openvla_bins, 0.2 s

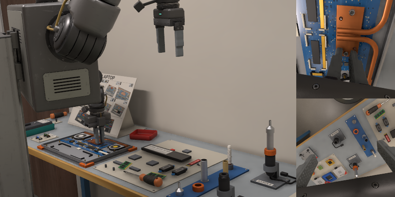R 64 -141 1313, 6 97 23, -39 -19 90, 110. L -216 187 2005, 6 97 22, 83 -17 52, 14. Base. Camera 1457, -6 -97 -23

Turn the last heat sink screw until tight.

128 128 128 128 128 128 255 128 128 128 128 134 130 18 128 128 128
